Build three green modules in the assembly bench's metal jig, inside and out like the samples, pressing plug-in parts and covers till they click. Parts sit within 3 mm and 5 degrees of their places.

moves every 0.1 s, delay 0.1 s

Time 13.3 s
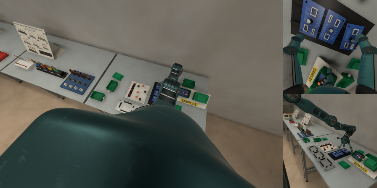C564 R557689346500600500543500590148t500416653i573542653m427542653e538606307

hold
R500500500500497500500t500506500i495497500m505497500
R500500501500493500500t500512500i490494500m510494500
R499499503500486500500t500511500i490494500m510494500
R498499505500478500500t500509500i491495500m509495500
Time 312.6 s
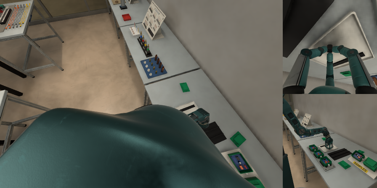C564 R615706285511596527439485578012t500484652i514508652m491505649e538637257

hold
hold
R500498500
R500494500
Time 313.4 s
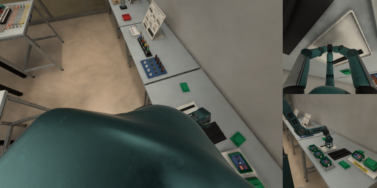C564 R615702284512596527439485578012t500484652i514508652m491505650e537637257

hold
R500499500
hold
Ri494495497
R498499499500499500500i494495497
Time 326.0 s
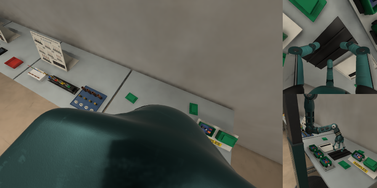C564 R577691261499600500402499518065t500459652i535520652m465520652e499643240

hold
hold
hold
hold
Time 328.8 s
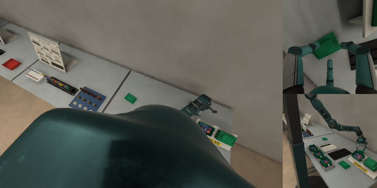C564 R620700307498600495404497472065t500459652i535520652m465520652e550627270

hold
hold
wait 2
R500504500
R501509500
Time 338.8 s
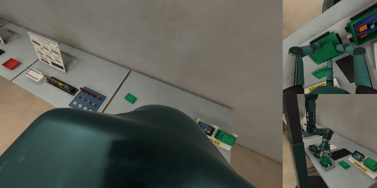C564 R562695217496600503491497600056t500462652i525514650m464521652e498643245

R503490510500494500500i507504502m502499500
R507493523500486500500i508504502m503498500
R510497537500480499500
R512502548501478499500t500499500i503502501
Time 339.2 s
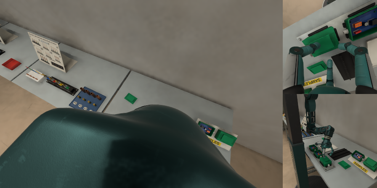C564 R564690223495600502478497597060t500461653i531518652m465520652e499643244

R510504555501479499500
R505504559501481499500i501501500
R498503561502483498500
R491503562503486498500
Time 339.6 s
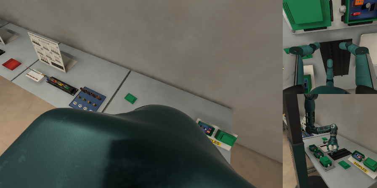C564 R567692246496600500450498587062t500460653i533519652m466520652e498643241

R485502560504487497500
R479501558504488497500
R472501555505489497500
R467501553507489498500
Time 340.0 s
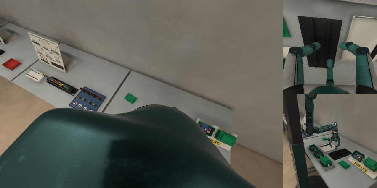C564 R560692271500600503435498576062t500460653i534519652m466520652e500643238

R460500549508489499500
R455500545507489499500
R451501539507488500500
R448501534506487501500
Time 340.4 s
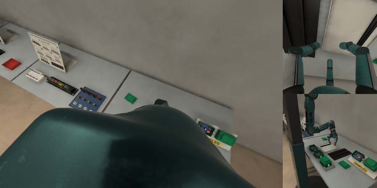C564 R543692291502599512423494564062t500460653i534519652m466520652e503643235

R445502528505486502500
R443503522504484502500
R442504516503481502500
R442504510502478502500
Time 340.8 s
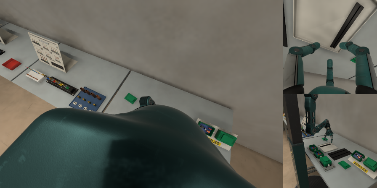C564 R520693302498598518411490545062t500460653i534519652m466520652e507643234

R444505510501476501500
R449506514500474500500
R455507525498474499500
R460508537496476497500
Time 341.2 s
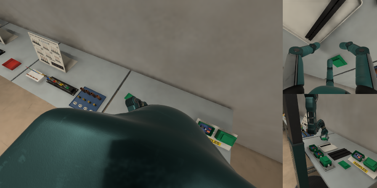C564 R498695307493598517401491512062t500460653i534519652m466520652e509644238

R462508547494477496500
R463508550494478496500
R464507549495479496500
R467506546497480497500
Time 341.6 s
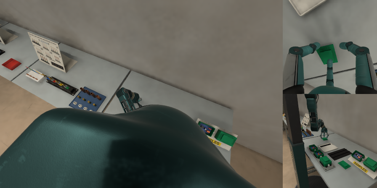C564 R482699326495600506402496480062t500460653i534519652m466520652e500642257

R473504537499483499500
R482502525500488500500
R491501513501494501500
R497500505501498501500
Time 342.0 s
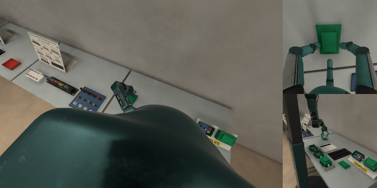C564 R472700340496600502409498459062t500460653i534519652m466520652e491637273

hold
hold
hold
hold
hold
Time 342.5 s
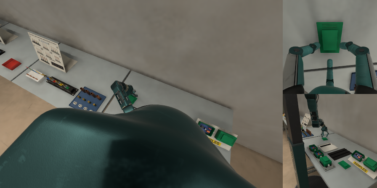C564 R472701340496600503409497459062t500460653i534519652m466520652e490636274

R500504500t500499500i502501500m498501500
R500509500
R500514500
R500516500
R500513500
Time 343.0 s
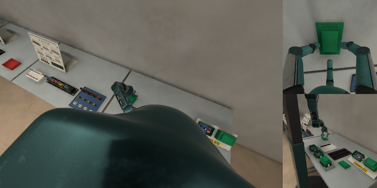C564 R472704340496600503409497459065t500460653i535520652m465520652e490636274

R500507501
hold
R500502500
Rt500499500
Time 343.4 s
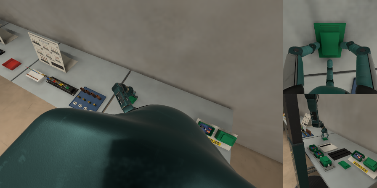C564 R472707341496600503409497459065t500460653i536521652m464521652e489636275

hold
Rt500503500i498499501m502499500
Rt500505500i496498500m504498500
hold
Rt500505500m504498500
Rt500501500i496498500m504498500
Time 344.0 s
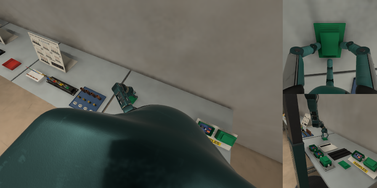C564 R471707341496600503409497459060t500463653i535520652m467519652e489636276

Ri496498500
Rt500499500i496498500
Rt500501500i499499500
Rt500505499i496498499m504498499
Rt500507498i494496498m507496498
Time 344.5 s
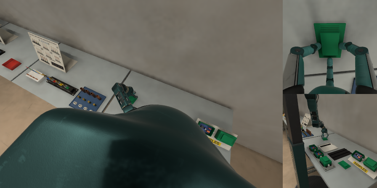C564 R472707341496600503409498459055t500463653i532518652m471517652e489636276

hold
Rt500506499i493496499
hold
Rt500506499m501499500
